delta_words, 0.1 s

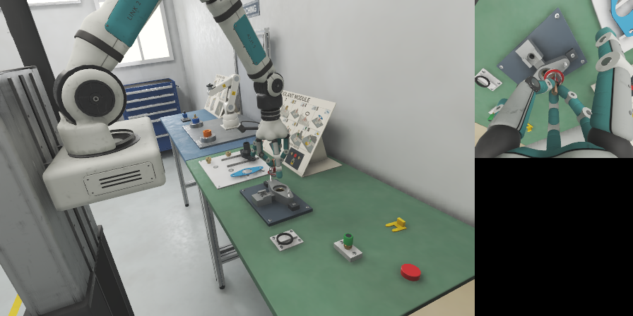R 77 388 837, 0 100 1, 93 0 36, 7, tips 0 -11 147, 95 -31 142, 8 10 147, -7 9 146, -95 -31 142. Base. Camera 515, -4 40 92, 99 11 0

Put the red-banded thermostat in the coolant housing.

R right 14 down 23 near 24 tipaway 0 close 7t500506497i499500500m496496497r504497497l500500501 B500500500
